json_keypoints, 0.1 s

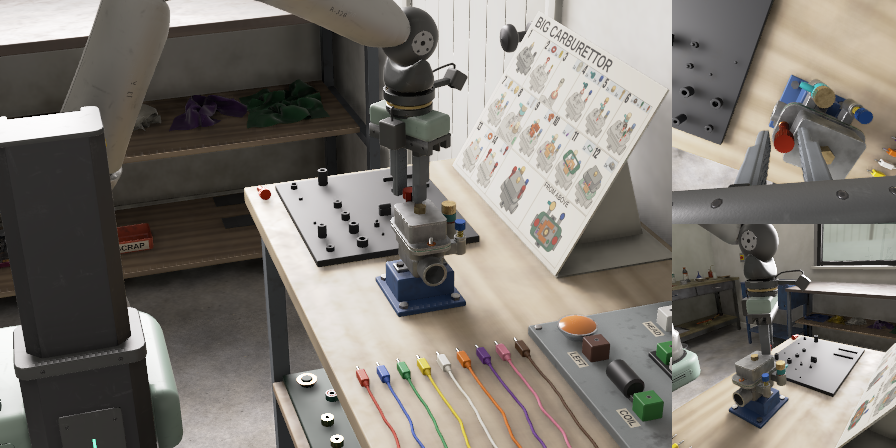R 84 -476 993, 0 0 -100, -88 -48 0, 27. Camera -1285 -23 1649, 87 -22 -44, -26 -96 -3
{"arm": {"points": [83.0, -475.9, 1113.2, 104.0, -464.7, 993.3, 63.2, -487.2, 993.1]}}

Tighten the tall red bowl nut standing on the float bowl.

{"arm": {"points": [83.5, -475.5, 1113.3, 96.5, -456.6, 993.3, 70.9, -495.0, 993.4]}}
